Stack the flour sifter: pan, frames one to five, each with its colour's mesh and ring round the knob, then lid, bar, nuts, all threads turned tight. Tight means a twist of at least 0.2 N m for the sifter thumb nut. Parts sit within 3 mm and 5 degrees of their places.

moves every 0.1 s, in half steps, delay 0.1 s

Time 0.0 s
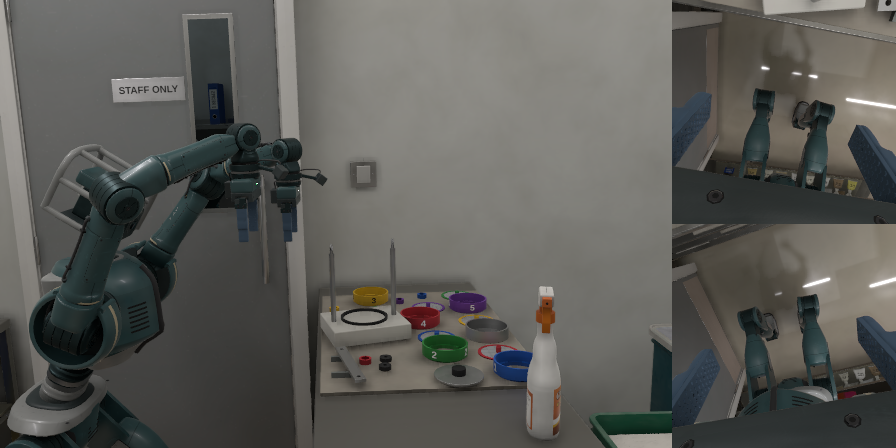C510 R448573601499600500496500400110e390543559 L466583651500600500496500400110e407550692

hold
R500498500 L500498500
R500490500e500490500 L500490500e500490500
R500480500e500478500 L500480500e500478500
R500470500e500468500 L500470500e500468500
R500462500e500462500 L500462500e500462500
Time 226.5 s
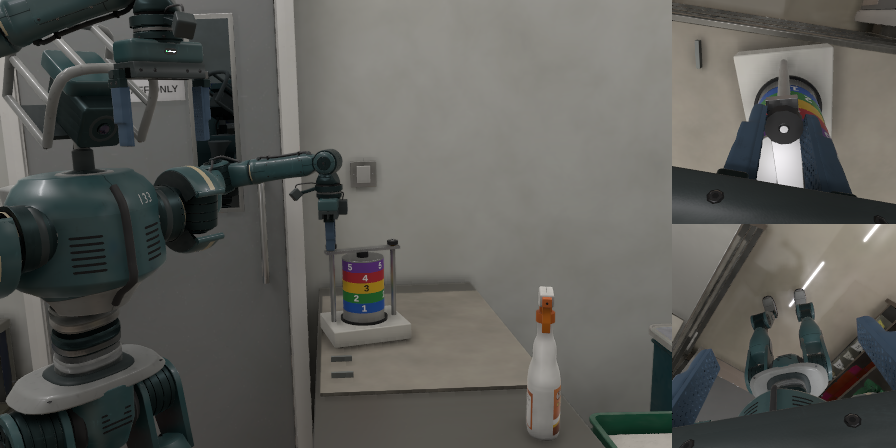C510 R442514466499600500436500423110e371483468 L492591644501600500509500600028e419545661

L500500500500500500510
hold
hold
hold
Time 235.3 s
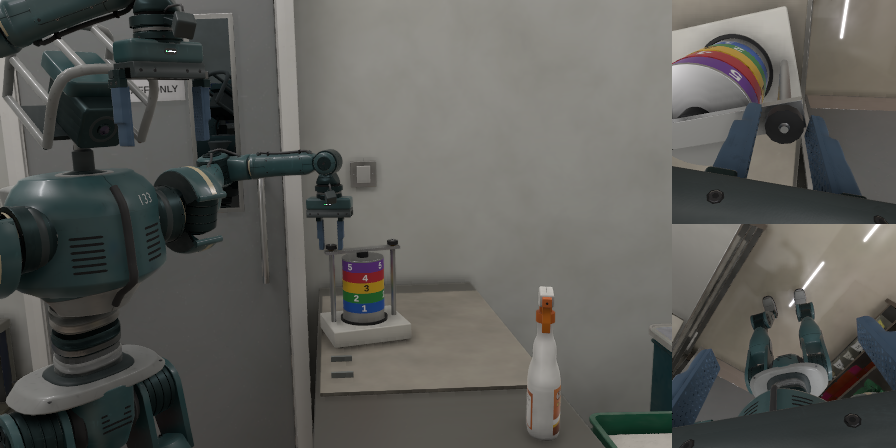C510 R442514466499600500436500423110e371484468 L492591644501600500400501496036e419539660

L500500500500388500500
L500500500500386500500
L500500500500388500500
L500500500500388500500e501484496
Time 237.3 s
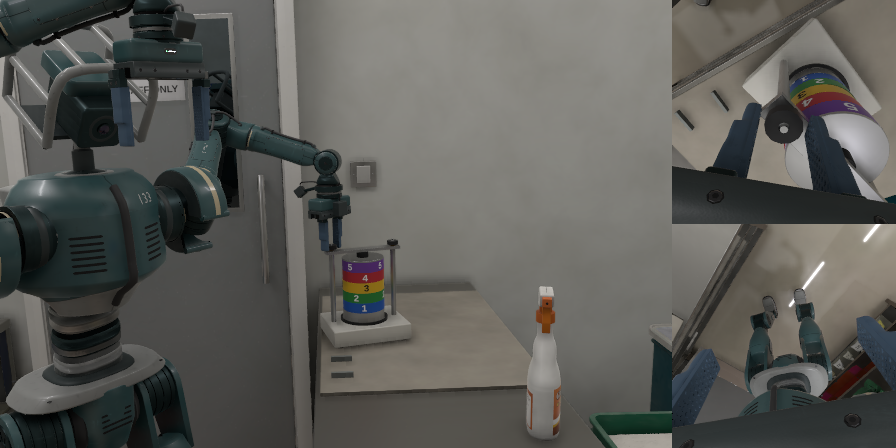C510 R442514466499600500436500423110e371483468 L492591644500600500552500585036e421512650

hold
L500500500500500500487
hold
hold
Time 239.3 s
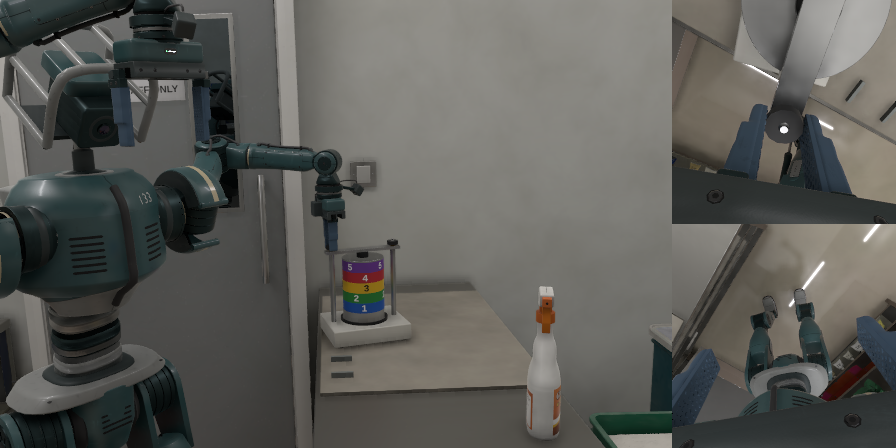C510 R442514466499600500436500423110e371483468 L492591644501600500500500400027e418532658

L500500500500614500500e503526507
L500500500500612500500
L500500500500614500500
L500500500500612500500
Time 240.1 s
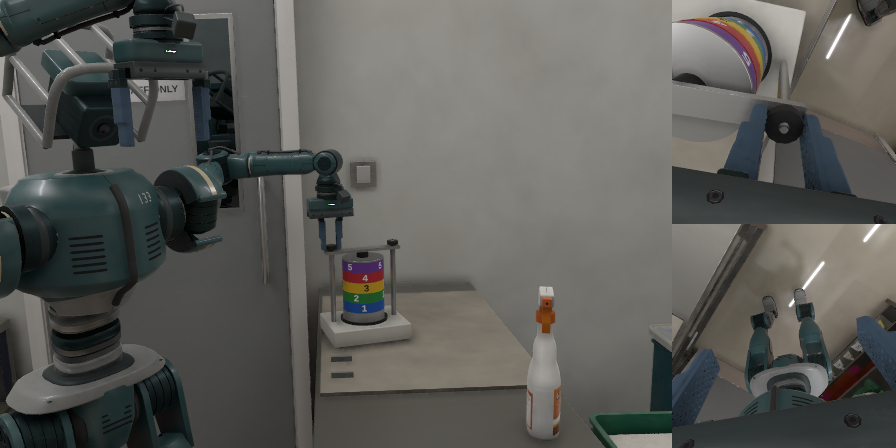C510 R442514466499600500436500423110e371483468 L492591644500600500400500500027e419541660

L500500500500614500500
L500500500500614500500e502518502
L500500500500612500500
L500500500500612500500
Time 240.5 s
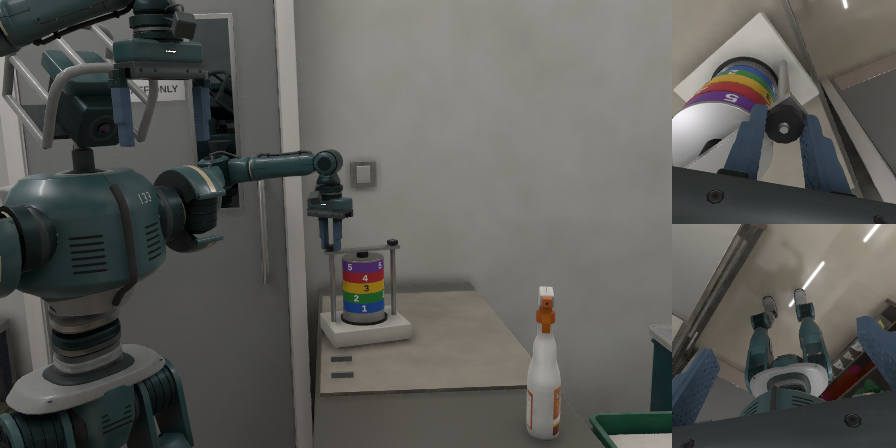C510 R442514466499600500436500423110e371483468 L492591644500600500441500581027e419544661

L500500500500612500500
L500500500500604500500e500514502
L500500500500566500500
L500500500500524500500
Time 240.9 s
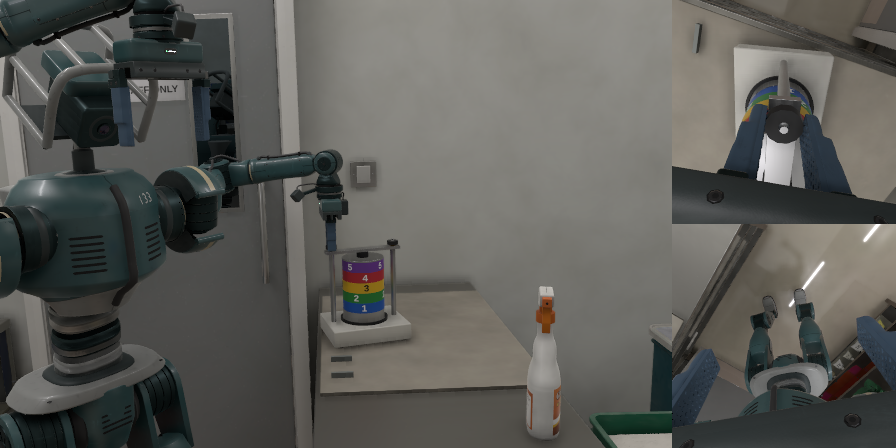C510 R442514466499600500436500423110e371483468 L492591644500600500504500600027e420546661

hold
hold
L500500500500500500510
hold
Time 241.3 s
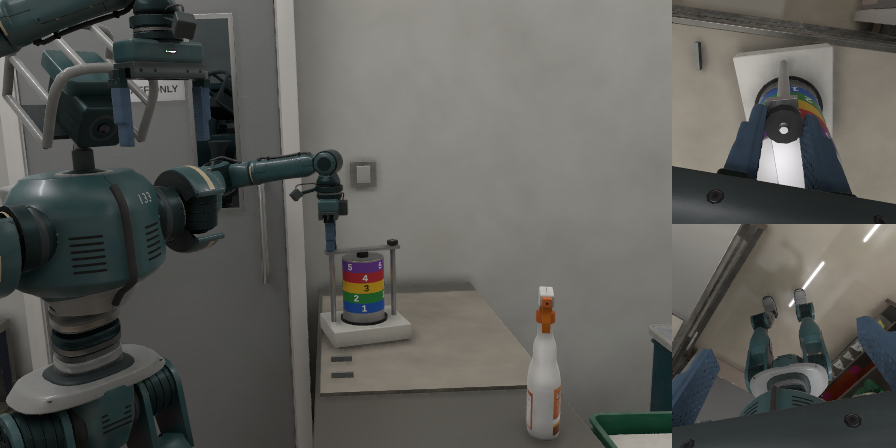C510 R442514466499600500436500423110e371483468 L492591644500600500508500600033e420546661

hold
hold
L500500500500492500500
L500500500500454500500
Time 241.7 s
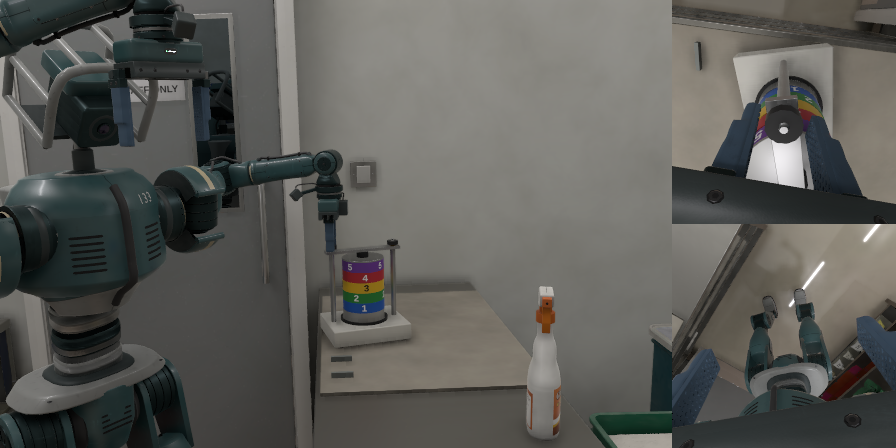C510 R442514466499600500436500423110e371483468 L492591644500600500508500600037e420546661

L500500500500412500500
L500500500500392500500e498494500
L500500500500386500500
L500500500500388500500
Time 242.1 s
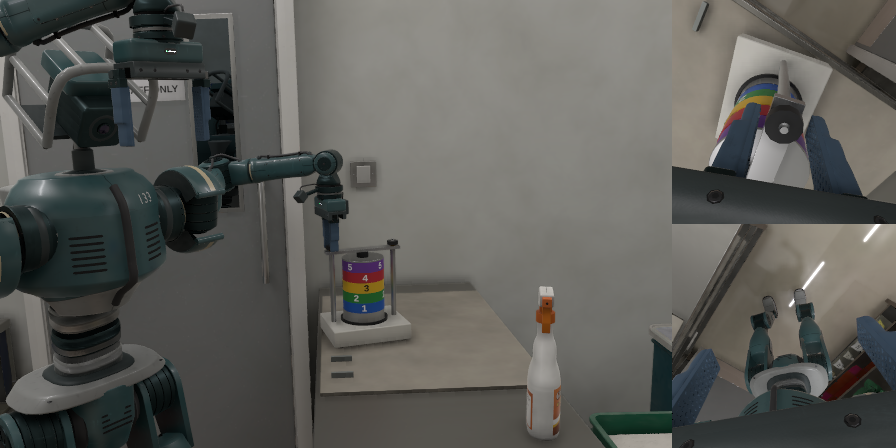C510 R442514466499600500436500423110e371483468 L492591644500600500447500585037e419544661

L500500500500388500500
L500500500500386500500
L500500500500386500500e500490498
L500500500500386500500
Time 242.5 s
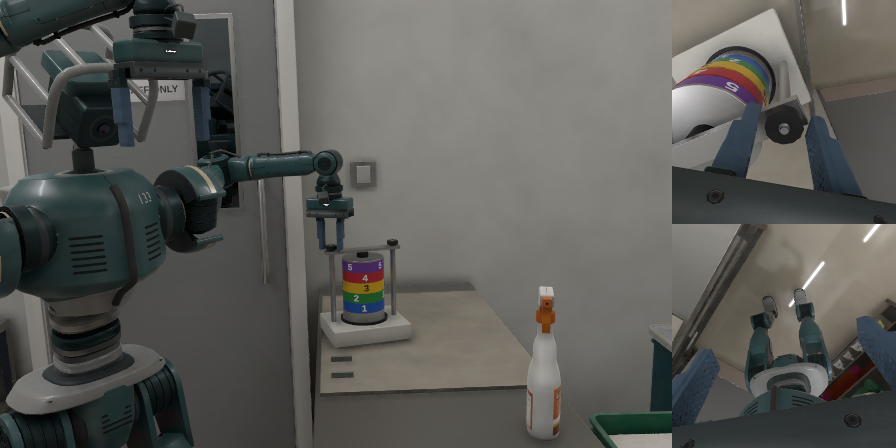C510 R442514466499600500436500423110e371483468 L492591644500600500400500507037e419540660

L500500500500388500500
L500500500500386500500
L500500500500386500500e498486498
L500500500500386500500
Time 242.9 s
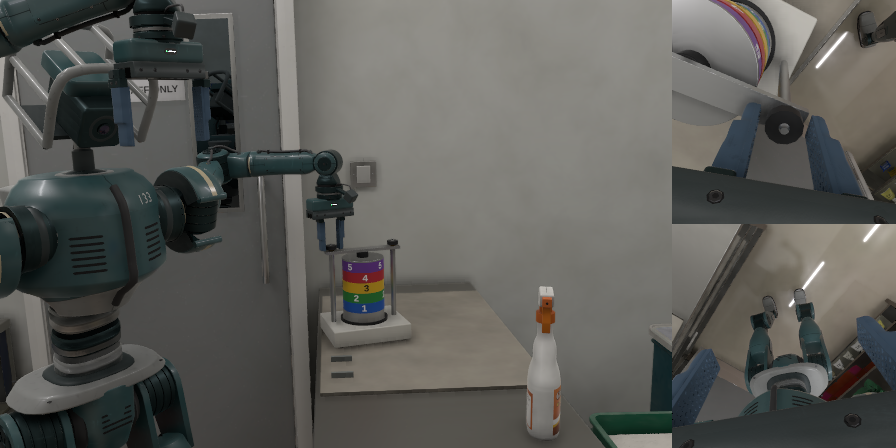C510 R442514466499600500436500423110e371483468 L492591644500600500429500430037e419537660

L500500500500388500500
L500500500500390500500
L500500500500388500500
L500500500500388500500e499484496
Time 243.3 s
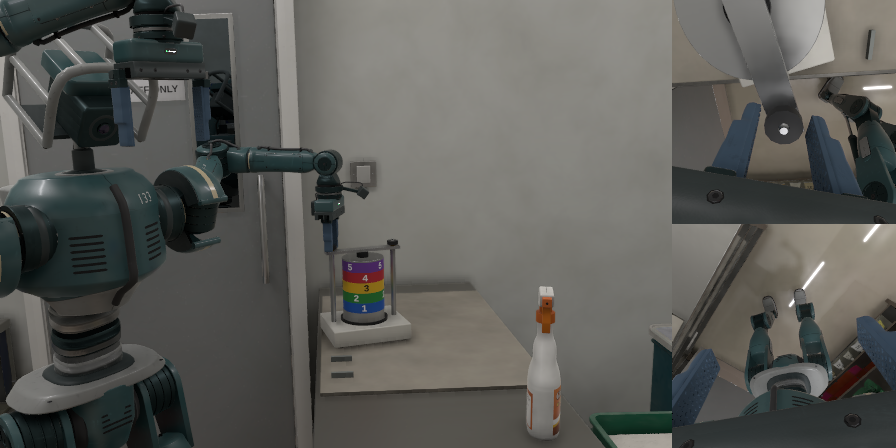C510 R442514466499600500436500423110e371483468 L492591644500600500504500400037e419532658

L500500500500388500500
L500500500500386500500
L500500500500388500500
L500500500500388500500
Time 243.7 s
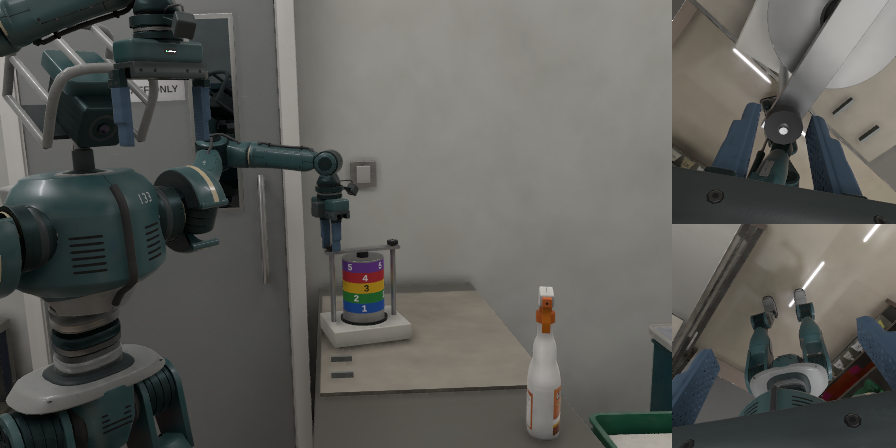C510 R442514466499600500436500423110e371483468 L492591644500600500570500428037e419527657

L500500500500388500500e500478492
L500500500500388498500
L500500502500386500500
L500500500500388500500
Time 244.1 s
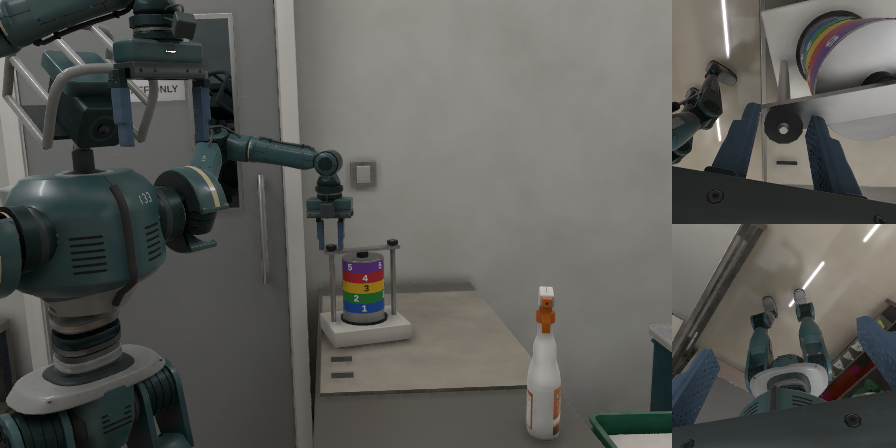C510 R442514466499600500436500423110e371483468 L492591644500600500600500503037e419521655

L500500500500386500500
L500500500500386500500e503472486
L500498500500396498500
L500500500500434498500
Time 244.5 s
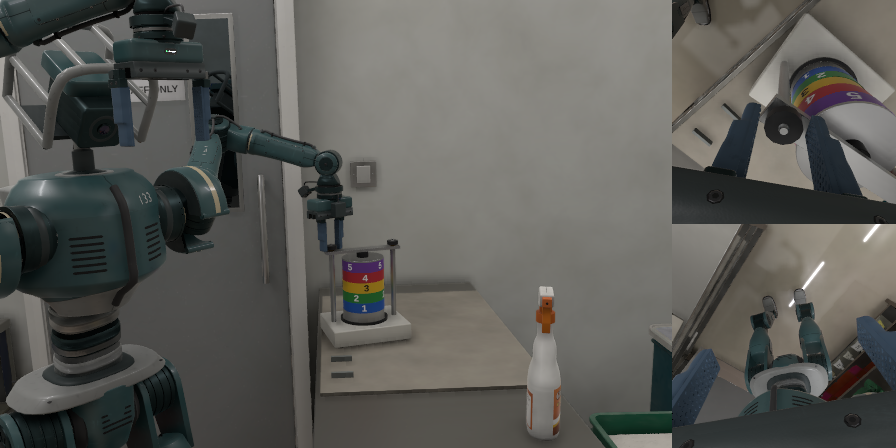C510 R442514466499600500436500423110e371483468 L492591644500600500557500582037e420515651

hold
L500500500
L500500500500500500486
hold
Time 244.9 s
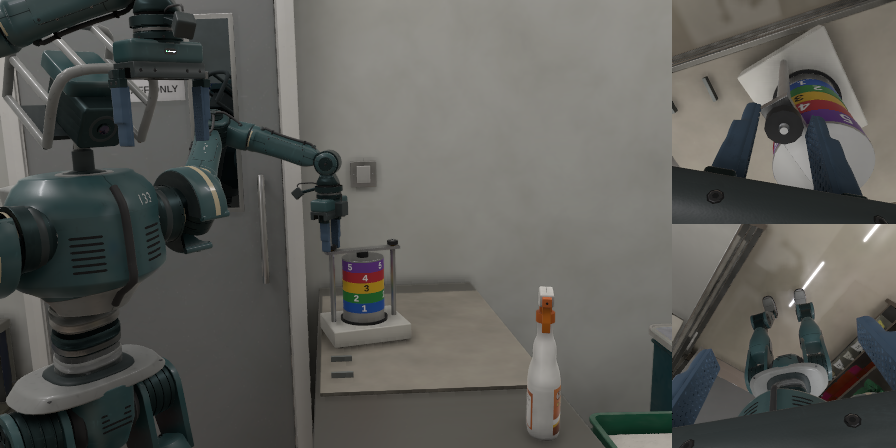C510 R442514466499600500436500423110e371483468 L492591644501600500548500587037e420514651

hold
hold
L500500500500508500500
L500500500500546500496
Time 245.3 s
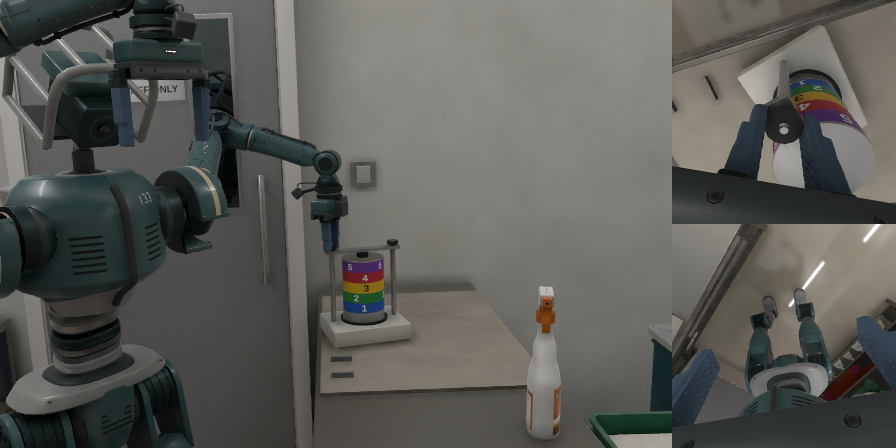C510 R442514466499600500436500423110e371483468 L492591644501600500550500587027e420514651

L500500500500586500500
L500500500500606500500
L500500500500610500500
L500500500500610500500
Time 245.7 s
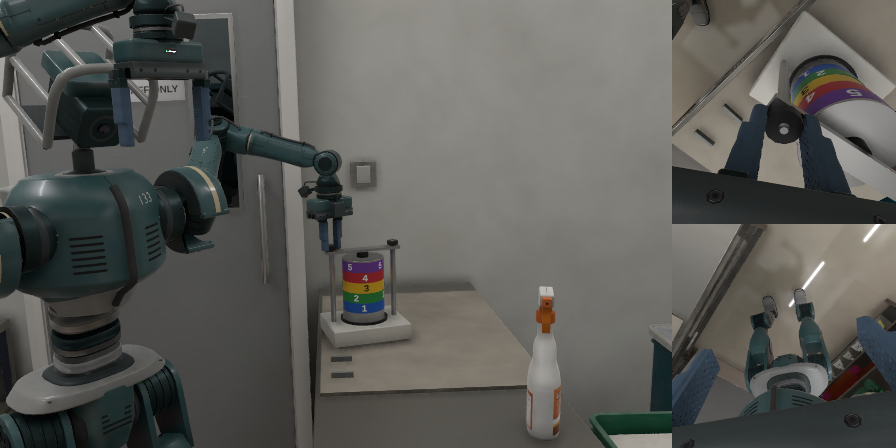C510 R442514466499600500436500423110e371483468 L492591644501600500595499533027e419520654

L500500500500610500500
L500500500500610500500e497534514
L500500500500610500500
L500500500500608500500
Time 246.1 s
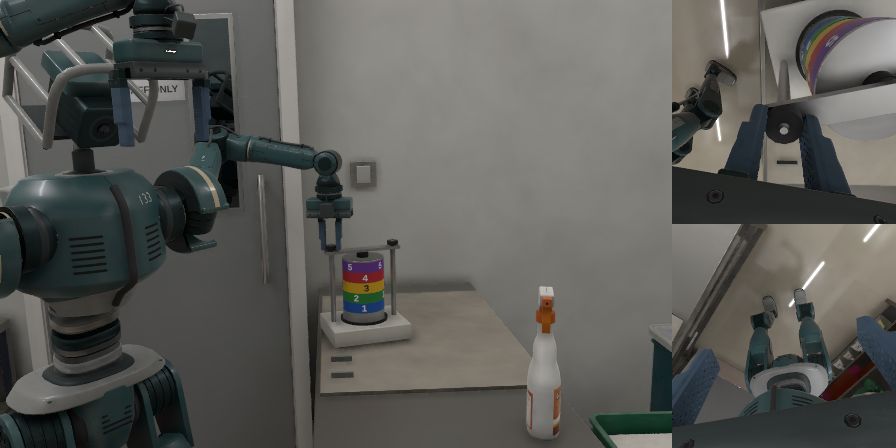C510 R442514466499600500436500423110e371483468 L492591644501600500588499453027e418527657

L500500500500608500500
L500500500500612500500
L500500500500610500500
L500500500500610500500e498526508
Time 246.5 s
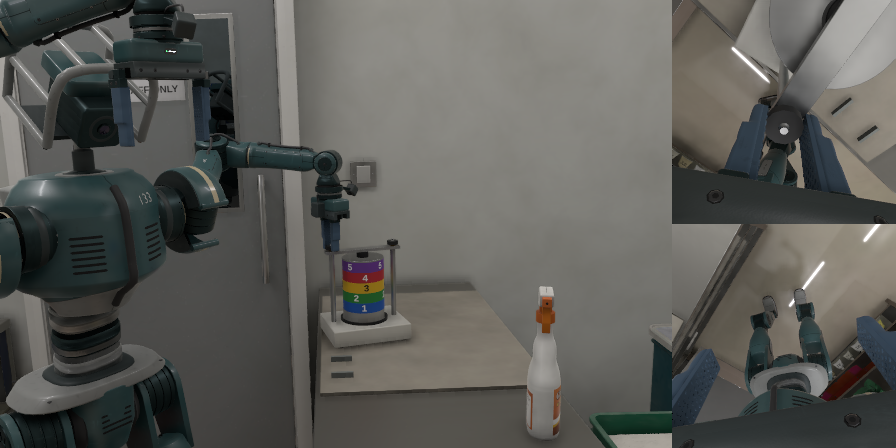C510 R442514466499600500436500423110e371483468 L492591644500600500527500404027e418531658

L500500500500612500500
L500500500500610500500
L500500500500608500500
L500498500500610500500
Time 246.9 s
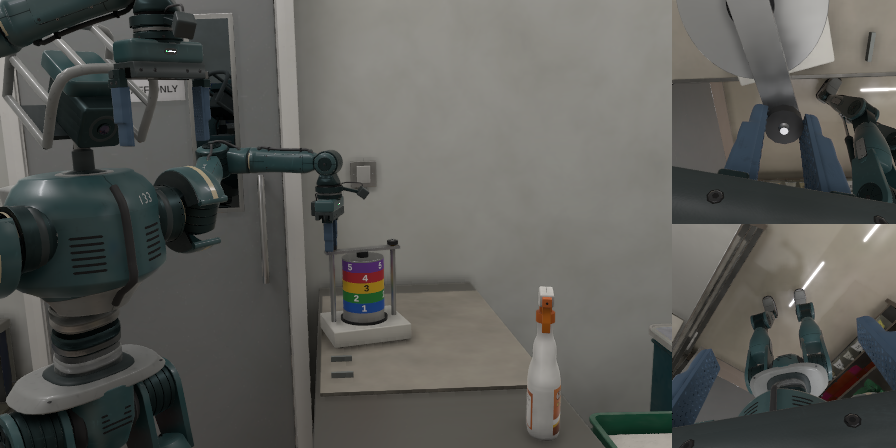C510 R442514466499600500436500423110e371483468 L492591644500600500448500414027e419536659

L500498500500612500500e501520504
L500498500500610500500
L500498500500608500500
L500498500500608500500e503518503
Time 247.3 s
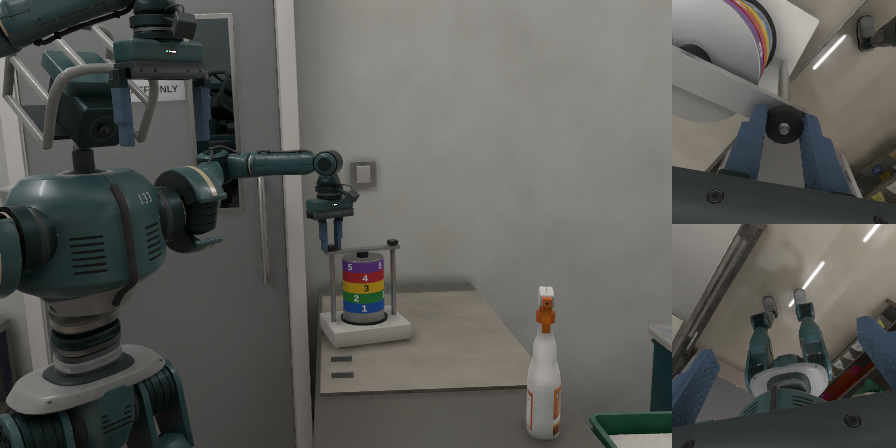C510 R442514466499600500436500423110e371483468 L492591644500600500402500479027e419539660

L500498500500610500500
L500498500500610500500
L500498500500610500500
L500498500500610500500e502516502
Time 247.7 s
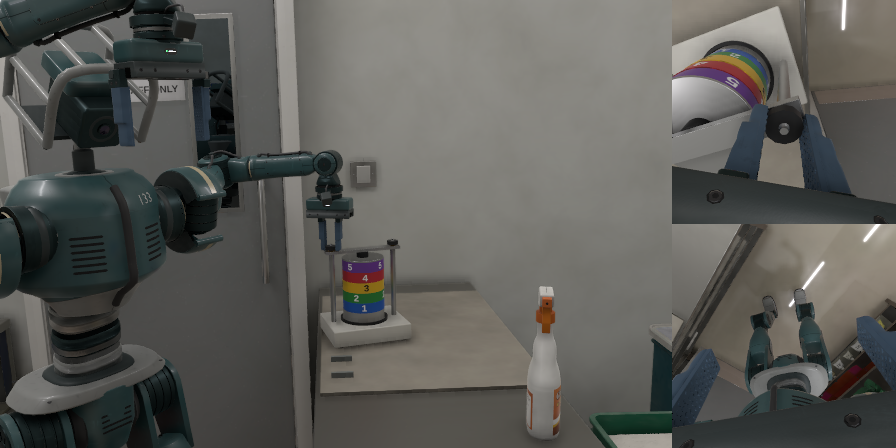C510 R442514466499600500436500423110e371484468 L492591644500600500418500557027e419542661

L500498500500610500500
L500498500500612500500
L500498500500606500500
L500498500500568500500
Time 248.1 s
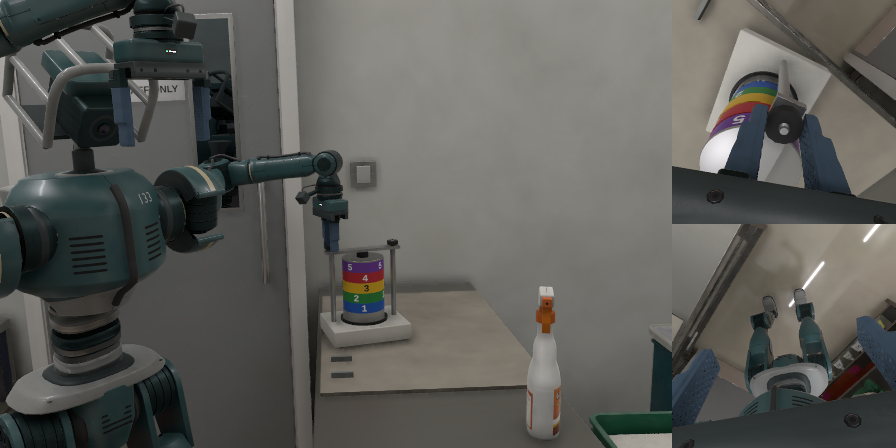C510 R442514466499600500436500423110e371483468 L492591644501600500480500598027e419545661

L500498500500530500500
hold
hold
L498498500500506500513
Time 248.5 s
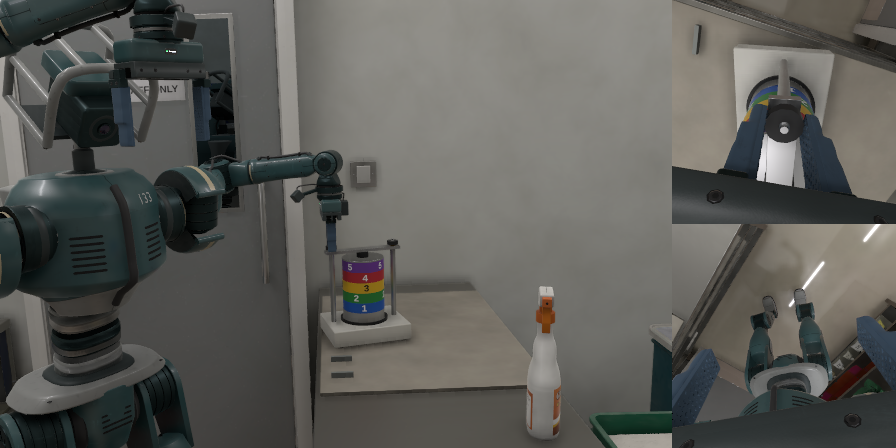C510 R442514466499600500436500423110e371483468 L492591644501600500491500600027e419545661

hold
hold
hold
hold
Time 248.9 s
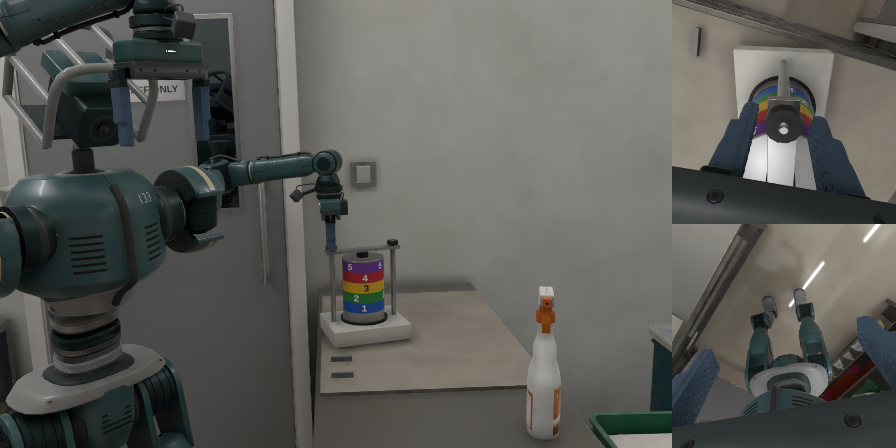C510 R442514466499600500436500423110e371483468 L492591644501600500494500600040e419545661

hold
L500484500e502502500
L500464500e508500500
L500444500
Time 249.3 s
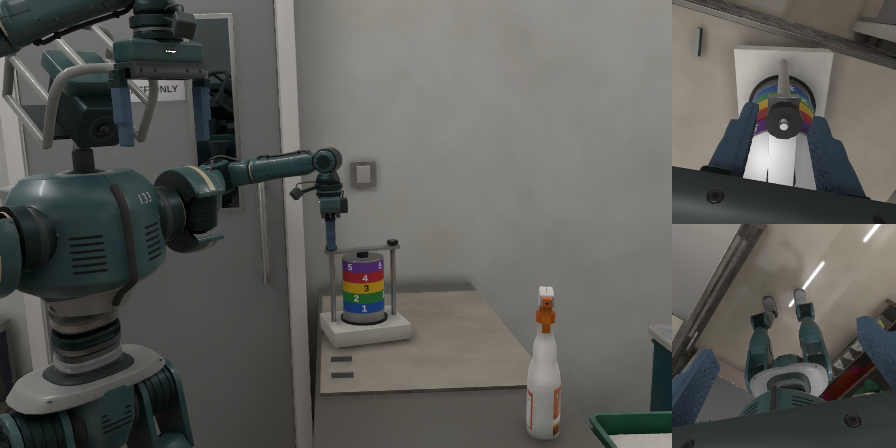C510 R442514466499600500436500423110e371483468 L492586644501600500494500600040e420545661

L500434500
L500448500
L500470500
L500488500
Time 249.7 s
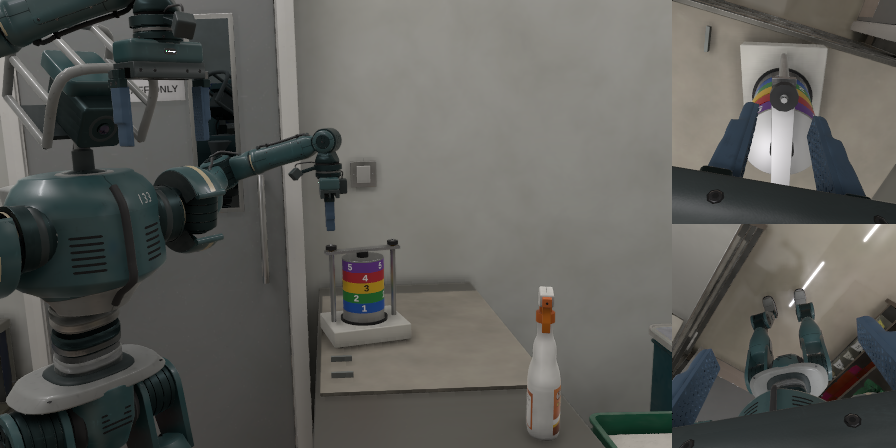C510 R442514466499600500436500423110e371483468 L492576644501600500494500600040e422542661

hold
hold
hold
hold
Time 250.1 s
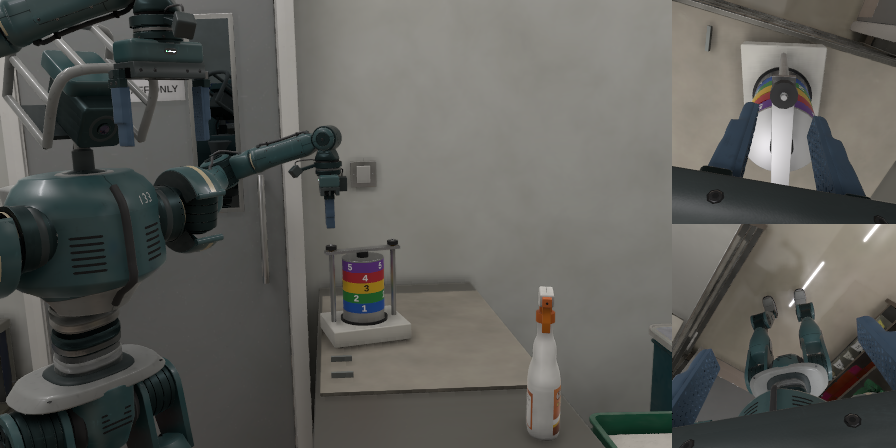C510 R442514466499600500436500423110e371483468 L492576644501600500494500600040e422542661

hold
hold
hold
hold
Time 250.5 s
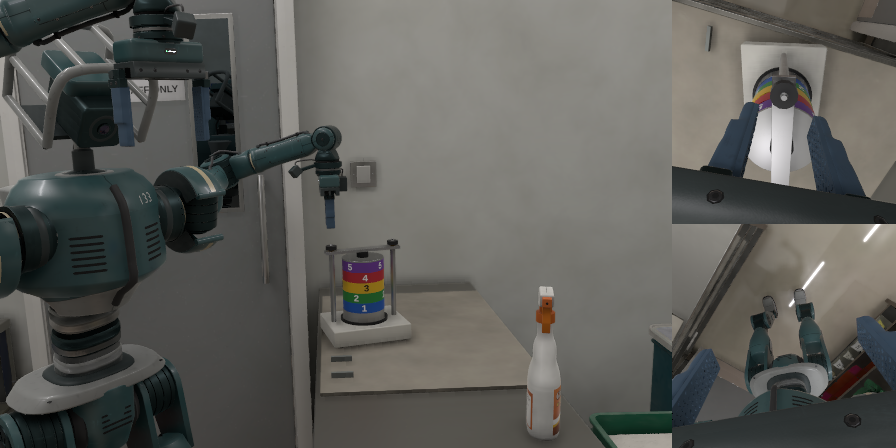C510 R442514466499600500436500423110e371483468 L492576644501600500494500600040e422542661

done
